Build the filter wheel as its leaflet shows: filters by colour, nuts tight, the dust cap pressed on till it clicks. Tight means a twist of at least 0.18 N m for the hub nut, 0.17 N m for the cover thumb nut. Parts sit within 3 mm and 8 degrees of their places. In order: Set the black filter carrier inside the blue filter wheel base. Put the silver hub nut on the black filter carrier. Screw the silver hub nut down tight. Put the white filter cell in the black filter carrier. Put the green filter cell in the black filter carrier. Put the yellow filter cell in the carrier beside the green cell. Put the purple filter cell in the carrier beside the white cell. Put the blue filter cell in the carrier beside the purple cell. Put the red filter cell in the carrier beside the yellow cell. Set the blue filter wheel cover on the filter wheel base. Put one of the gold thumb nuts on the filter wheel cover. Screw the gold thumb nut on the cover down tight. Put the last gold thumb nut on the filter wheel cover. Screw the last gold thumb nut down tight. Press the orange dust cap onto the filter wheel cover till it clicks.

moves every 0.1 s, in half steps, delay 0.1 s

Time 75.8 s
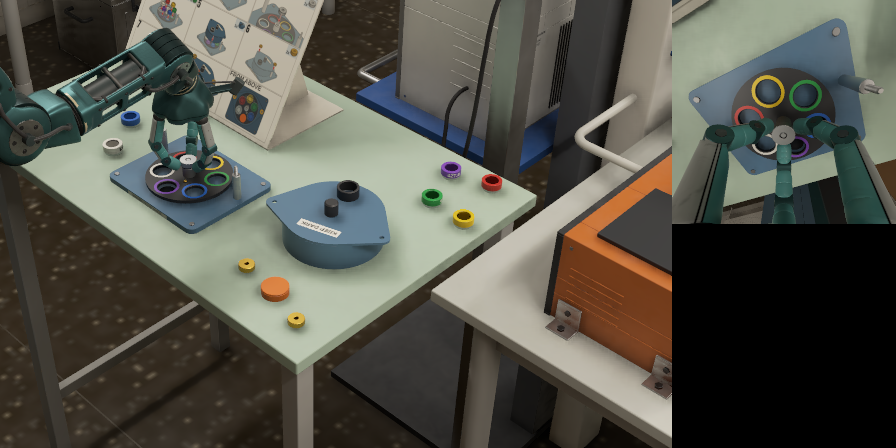C538 R439762631500600500499500400027t500477652i519511652m483510652e392703568

R502500501500416500500t500517493i480488489m520489489
R500500500500446500500t500521489i474485483m526485482
Rt500521488i474485482m528484480
Rm527484481
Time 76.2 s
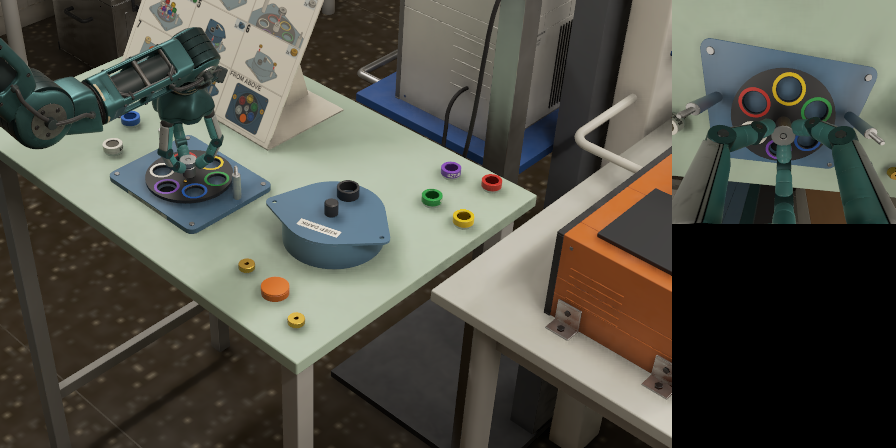C538 R439762631500600500545500411021t500480652i517510651m485509651e397700571

R501498503500504500500m526485482
R501498503500528500500
R501498503500556500500
R501498503500570500500
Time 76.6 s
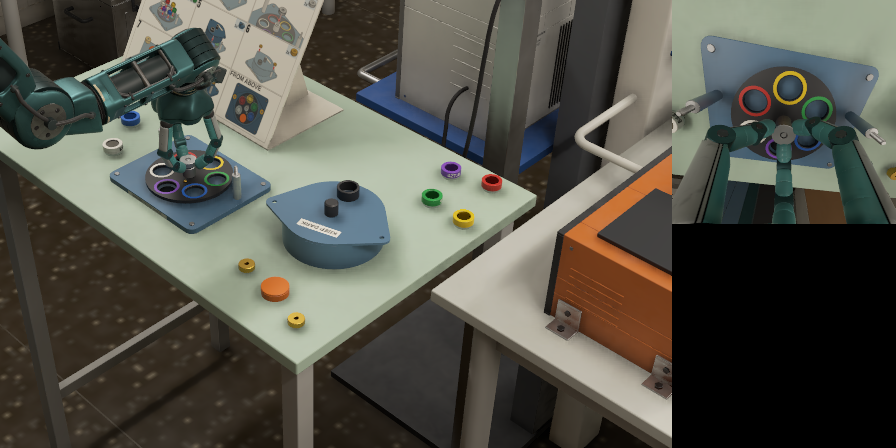C538 R438762631500600500534500406021t500480651i517510651m485508651e395702570

R502498501500568500500t500515493i480488488m519489488
R500498500502544501500t500516493i479488488m521488487
Rt500518491i476486485m524486484
R501500503501504498500t500521489i474485482m526485481
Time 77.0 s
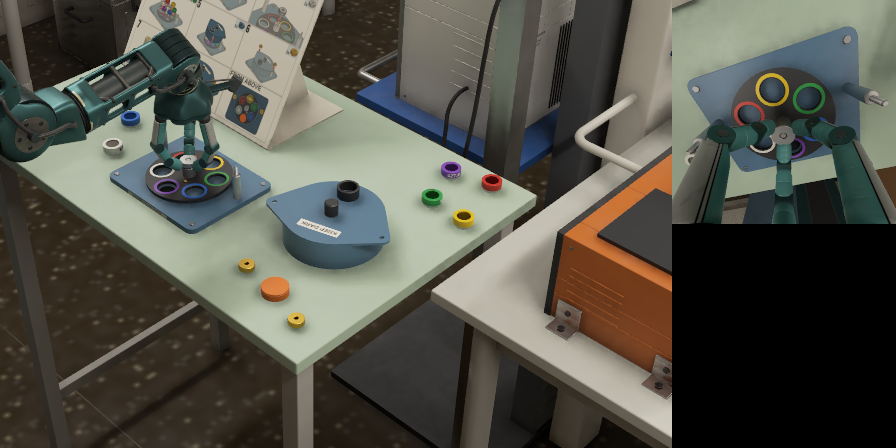C538 R438762631499600500496500400021t500479652i517510651m485509651e391704567

R501500503m525485482
hold
hold
R503500503500514500500
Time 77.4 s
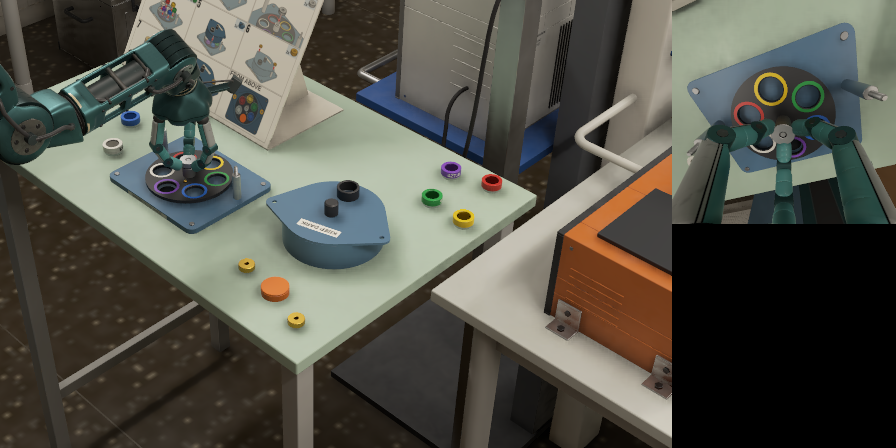C538 R438762631500600500496500400021t500479652i517510651m486508651e391704567

R503500503500528500500
R503498503500522500500
hold
hold
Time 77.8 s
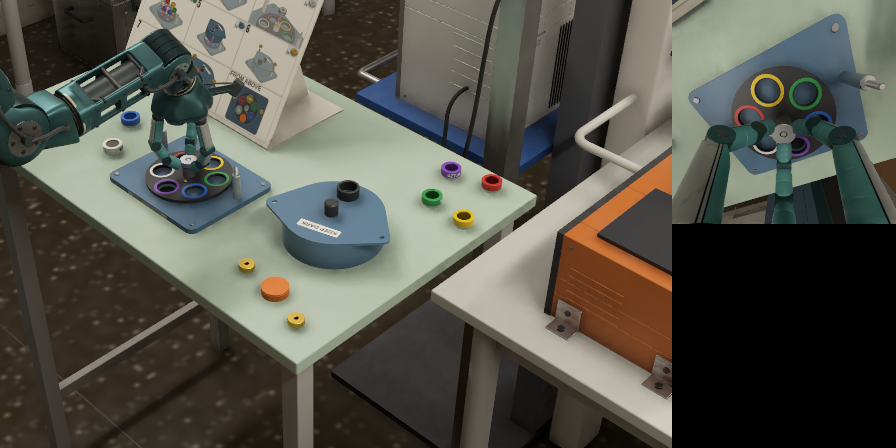C538 R438762631499600500483500401021t500480651i517510651m486508651e389705567

hold
R503500499t500516493i479487488m518489489
Rt500505498i492495497m507496497
Rt500499500i501500500m499500500
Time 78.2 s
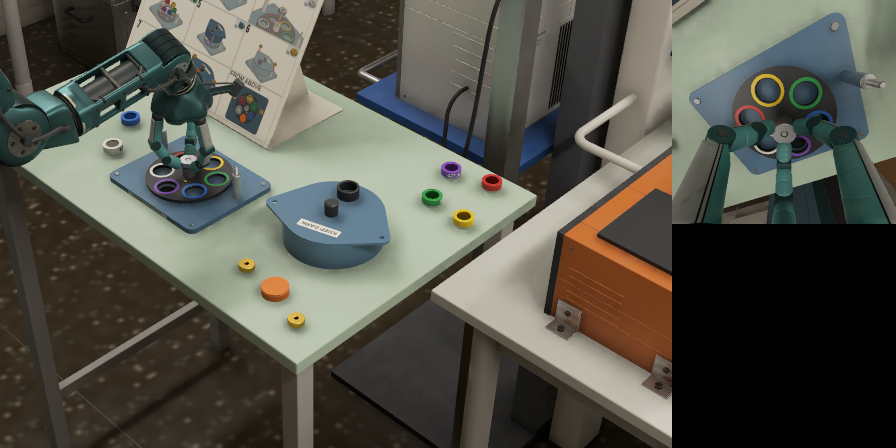C538 R438762631499600500483500401022t500480652i518510652m486508651e389705566

Rt500499500m499501500
Rt500499499i501501499m499501499
R500502500t500498499i502501499m499501499
Rt500496500i503502500m498501500
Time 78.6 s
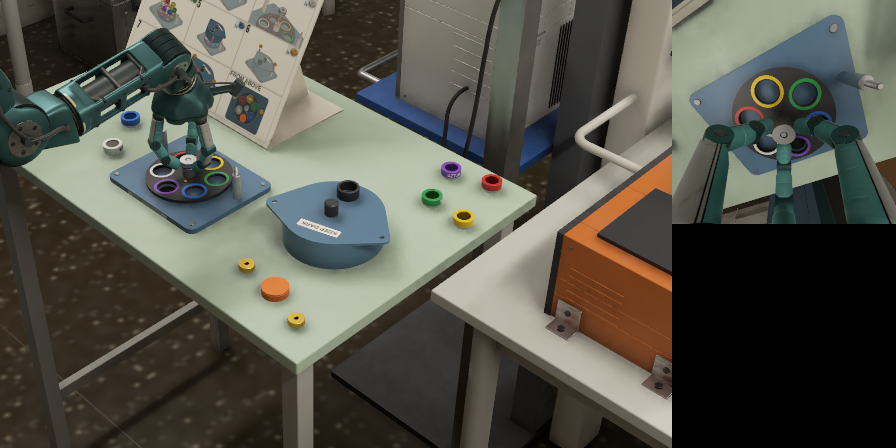C538 R438762631500600500483500402027t500477651i520511651m483510651e389705567

R498500499m498501500
Rt500499500
Rm496502500
Rt500499501i501501501m496503501
